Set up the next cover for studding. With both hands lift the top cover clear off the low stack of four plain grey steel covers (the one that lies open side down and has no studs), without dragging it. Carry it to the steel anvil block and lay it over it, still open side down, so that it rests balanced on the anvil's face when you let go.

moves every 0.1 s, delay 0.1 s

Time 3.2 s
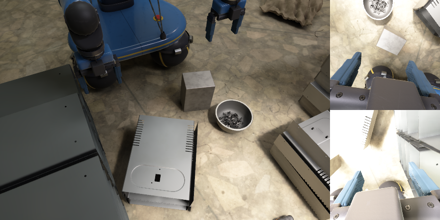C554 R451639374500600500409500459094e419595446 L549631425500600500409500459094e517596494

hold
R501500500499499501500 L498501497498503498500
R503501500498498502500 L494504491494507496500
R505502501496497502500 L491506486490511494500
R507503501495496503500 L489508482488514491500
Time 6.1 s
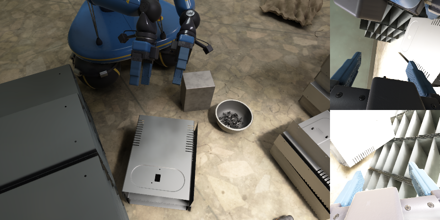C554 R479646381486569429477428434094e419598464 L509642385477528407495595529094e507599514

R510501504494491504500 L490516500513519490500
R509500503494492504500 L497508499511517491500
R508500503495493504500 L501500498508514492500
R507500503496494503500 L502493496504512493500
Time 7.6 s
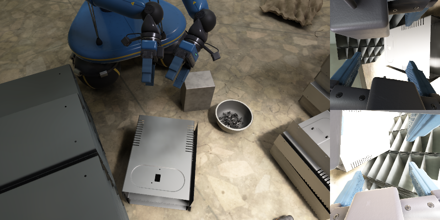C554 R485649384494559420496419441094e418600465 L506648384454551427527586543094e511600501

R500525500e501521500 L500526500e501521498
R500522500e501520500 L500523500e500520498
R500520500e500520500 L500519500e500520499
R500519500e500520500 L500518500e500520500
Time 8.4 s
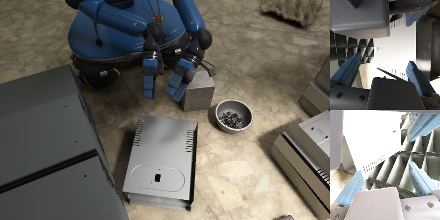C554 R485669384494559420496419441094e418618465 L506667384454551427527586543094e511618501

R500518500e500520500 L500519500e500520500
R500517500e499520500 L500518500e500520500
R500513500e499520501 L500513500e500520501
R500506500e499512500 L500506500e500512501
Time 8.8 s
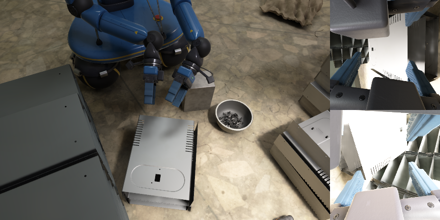C554 R485677384494559420496419441094e418627465 L506676384454551427527586543094e511627501

hold
R500500500
hold
hold
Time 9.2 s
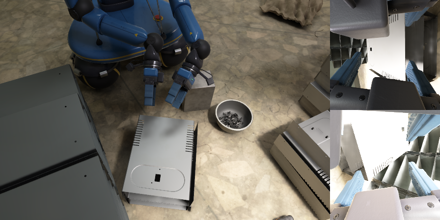C554 R485678384494559420496419441094e418630466 L506677384454551427527586543094e511630501

R500514497 L499514497
R500529494 L499528494
R499534492500501500500 L499534493501501500500
R499531491500501500491 L498532492501501500486
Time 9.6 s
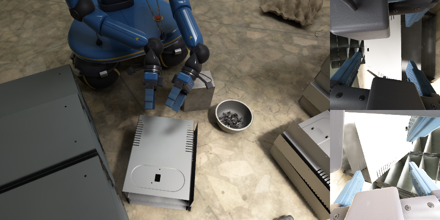C554 R485685382494559420496419441094e420630464 L506684382454551427527586543094e512629498

R499522487499500500500 L495523489499500501500
R498514484497500500483 L491513486497499501474
R498509482496500500500 L490508484496499502500
R498508481496500500485 L490508483497500502479
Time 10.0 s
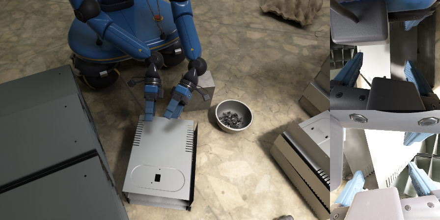C554 R485695376493557418495418443086e426629461 L503694377453549426526587541080e514627488

R499508482497500500500 L490508484497500502500
R499507483497500500500 L491507486497500502500
R499505487497500501500 L492506489497500501500
R499504490498500501460 L495504491498500501460
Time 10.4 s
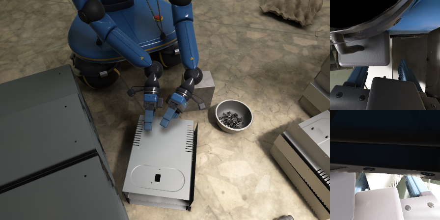C554 R484699368493552415495415448071e431627456 L499697370452543424523590537059e515622476

R500502494499500500460 L497503495499500501460
R499501497500500500460 L499501498500500500460
R500500499500500500460 L499500499500500500466
R500503500502500500490 L499504501
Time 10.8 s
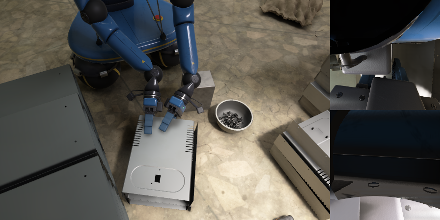C554 R484699365493549413496413451043e433626453 L498698367451540422521592534032e516618469

R500505500504500500490
R500506500505500500490
R500506500505500500490
hold
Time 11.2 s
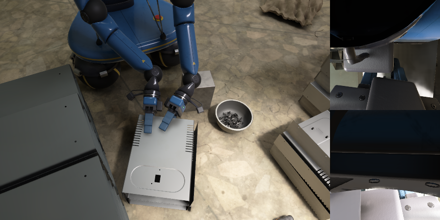C554 R484698365493547412496412453040e433626454 L497697367451537421519593532029e516618468

hold
hold
R500502499504500500500 L500503499504501497500
R500497498502500500500 L499498498503501499500
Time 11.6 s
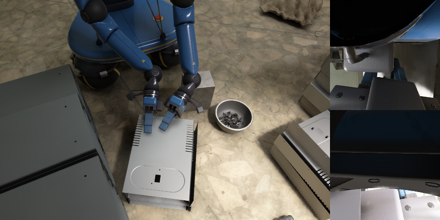C554 R484698365493546412496411454039e433626454 L497697367450536421519593531028e516618468

R500493497500500500490 L499494497502501500500
R500491497499500500490 L499492496501501501500
R500489496498500500490 L499490496501500502500
R500487496496500500490 L499489494501500502500
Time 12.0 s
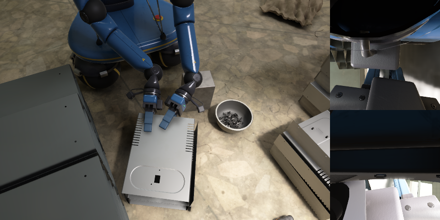C554 R484694364493542409496409459030e432626455 L497692367448532420514595529020e516619471

R500487496495500500490 L499489494500500502500
R499488496495500501490 L499490493500500502500
R499488496494500501490 L499490493500500502500
R499487495494500501492 L499490492500500502500
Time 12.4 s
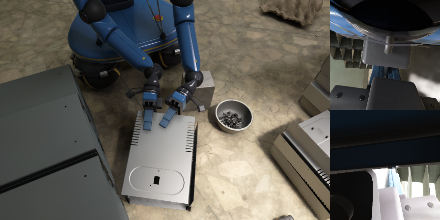C554 R484687362492532405496405469015e432626455 L497685364447524419507597524009e516620472

R499488495495500501493 L499491492500500502500
R499488497495499500495 L499492494500499501500
R500489501497499500500 L500492498500499500500
R501487504498500501500 L501488501498500500500
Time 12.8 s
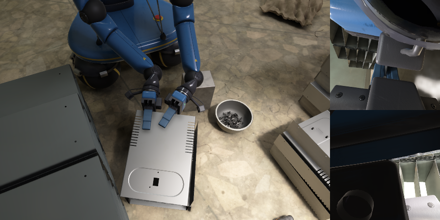C554 R483683360492522403497403478007e432626454 L496682362447520418503597522007e516620472

R502480506496500501500 L502481503496500500500
R502475508495500500500 L502477506495500500500
R502472510493499500500 L501474507493499500500
R501471509492499501500 L501472507492499500500
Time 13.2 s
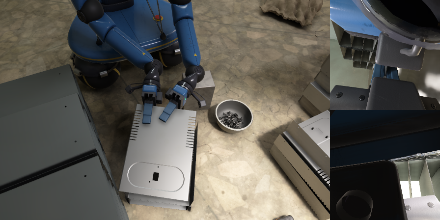C554 R484675362491519402498402481007e429628457 L497674365446517417502598519007e514624480

R501473509492500500500 L501475506493500500500
R501477507493500500500 L501478504494500500500
R501486505 L501486502
R501493502 L501493500497499500500
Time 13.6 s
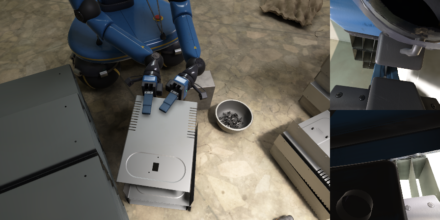C554 R484666365491511401499401489007e425629460 L497665368446510416501599511007e513627488

hold
hold
R502496504498497500500 L502496502499497499500
R504495506499494500500 L503495506499494499500
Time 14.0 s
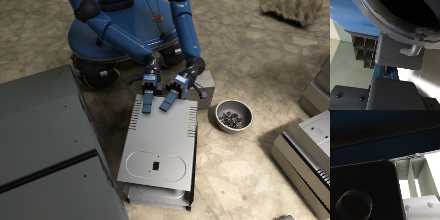C554 R484665365492511401499401489007e425629461 L497665368447509416501599511007e513627489

R505494509499490499500 L504495510499491499500
R506494510499488499500 L505494512500488499500
R508494511500486499500 L506494515501486499500
R510493511500485499500 L507493516500485499500
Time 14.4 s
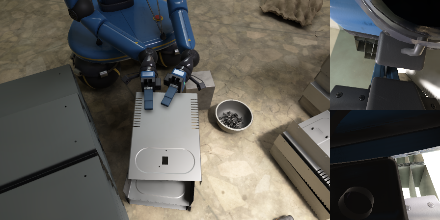C554 R486664369507513401501401487007e418630465 L499664373460512409499599513007e510629499

R510493511500485499500 L507493516500486499500
R510492511500485499500 L507493516500486499500
R511493510500485499500 L507494515500486499500
R511494510500485498500 L508495515501486498500
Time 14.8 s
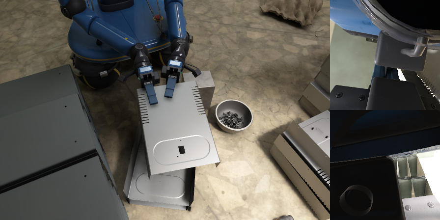C554 R491663373530516406504401485007e409631470 L502662380483514402496599515007e507631513

R512494509500485498500 L508494514501486498500
R512494508500486498500 L508494513500487498500
R513495508500486497500 L508495512501487497500
R513495508501486496500 L508495512501487496500
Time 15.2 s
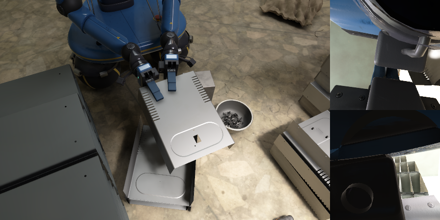C554 R496662377551517415506402484007e405630473 L506661387506516402494599516007e508630521

R513496507501486497500 L508495512501487497500
R514496506500486497500 L508496510501487497500
R515497506501486497500 L509497510500487497500
R515498506501486497500 L509497510500487497500
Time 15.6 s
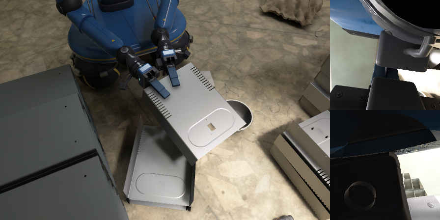C554 R503662381569517430506402483007e405630474 L510661392528519406494598518007e509630523

R516497506501486497500 L509497509500486497500
R516496505500486497500 L510496508500486497500
R518496506500485497500 L511497508500486497500
R519499506500486496500 L511499508500486497500
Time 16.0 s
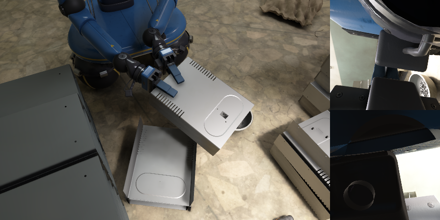C554 R510663384584516448507402481007e408631471 L515661396549520415493598519007e509630520

R520500506500486496500 L512500508500486496500
R520500506500486496500 L513501508500486496500
R521500507500485496500 L514501508500486496500
R522501507500485496500 L514502508500485496500
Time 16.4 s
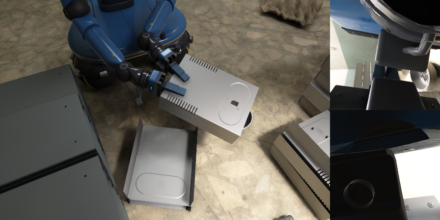C554 R519664387594513469507402481007e414630464 L520662400568518429493598519007e507631515

R522502507500486496500 L514503508500485497500
R522502508500486497500 L514503508500486497500
R522503509500486497500 L514503508500486497500
R521503509500485497500 L513504509500485497500
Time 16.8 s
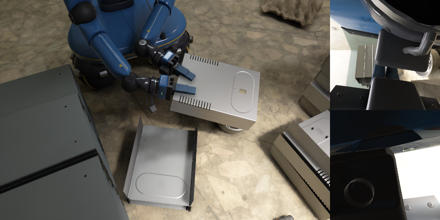C554 R528666390599510493508402483007e423628453 L527663403584516448492598517007e505630507

R519504511499485498500 L510505509499485498500
R516505512498486498500 L508506510499486498500
R513506514498486499500 L505508512498486499500
R509507515497486501500 L501509513497486501500
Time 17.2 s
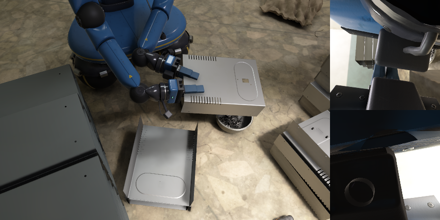C554 R536668395598508516510401487007e434622439 L531666408594514469490599514007e501629497

R503508516495487502500 L496510513495486502500
R498509516493487502500 L492511513494487502500
R494509515493488502500 L488512512493488503500
R491509512492489503500 L486512509492489503500
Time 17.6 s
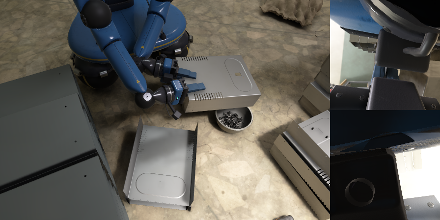C554 R536673402592515536516401498007e442614429 L529671414598517489484599502007e498626488

R490508509491491503500 L485511506491491502500
R490506507492492502500 L486509504492492502500
R491505505494493501500 L488507502494494501500
R493504503494494500500 L490506500494495500500
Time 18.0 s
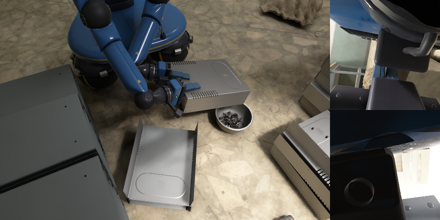C554 R532677406585525547521403514007e443613428 L523676416598521501479597486007e493622479

R494503502495496500500 L492505499495496500500
R496501501497497500500 L494502499497497500500
R498499501499498499500 L496500500499498499500
hold
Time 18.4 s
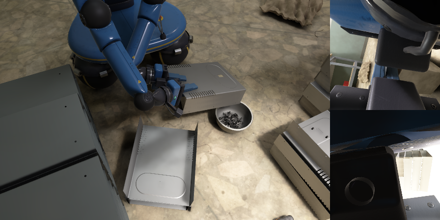C554 R530678406581529551520405522007e443612426 L520678416597522506480595478007e489618472

hold
R500500500
R500501500500501501500 L499501500500500501500
R499506499498501505500 L498505499502501503500
R498512498496502509500 L497511498503502506500
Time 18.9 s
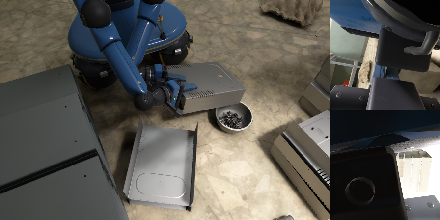C554 R529678406581528551520404522007e443611426 L520679416597522506480596478007e488617471

R497517497494502512500 L497516497504503509500
R498520497493502513495 L496520497505503511500
R498523498492502514493 L497522497506503511500
R499524498492502515491 L498524497505503512500
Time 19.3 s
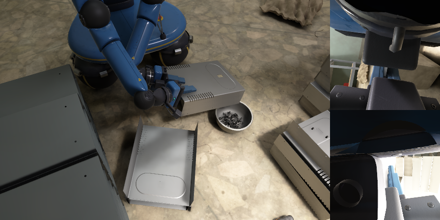C554 R528683406578540548531408525018e442614428 L519682416596527504473595484010e488617471

R500524499491501515490 L499525497505502513500
R502523499491500514490 L499526497505502514500
R502522500492500513490 L500525498504501513500
R502520500493501512490 L501524498503501512500
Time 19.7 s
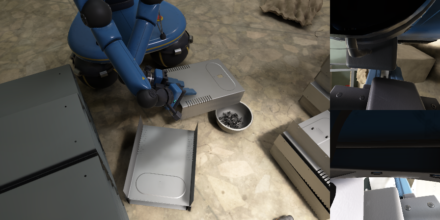C554 R527691405573552545544415528038e444612428 L518689415593536505464593493020e487615468

R502516500493500510490 L502521498502501510500
R503514500493500509540 L502518498501501509540
R503513499493500508540 L502516498501501508540
R502507498495500505534 L501510498500501507540
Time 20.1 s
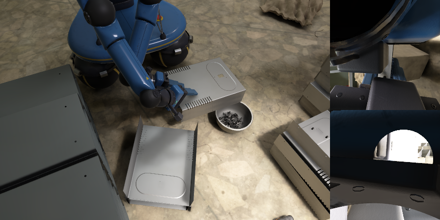C554 R528695406569558544550419530060e447610426 L518693415591541507459591496027e486613464

L500509498500501507540
L500509498501501506540
L500505497500501504540
L499503498500500503540
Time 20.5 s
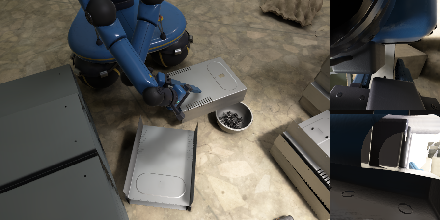C554 R528697406566563541553422533094e447611428 L518695415590544506456590497053e488614465

L499502500500500502526
hold
hold
R499499499
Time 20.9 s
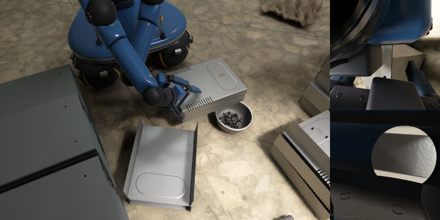C554 R528697406566563541553422533094e447611428 L518695415589546506454589497093e488615466

R495493496 L496502498500501502500
R489485493499500502500 L491504496500502504500
R484480492498501503500 L487505494500502505500
R483477490498501503500 L486506494500503505500
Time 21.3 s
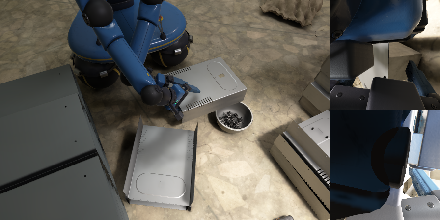C554 R526694404565564541554423534094e442615432 L516696414587549505451587498093e488615467

R482476490499500503500 L485506494500503506500
R483476489499500503500 L485506494499502506500
R484479490498500502500 L486504494499502505500
R486480492499499502500 L488502495500502505500
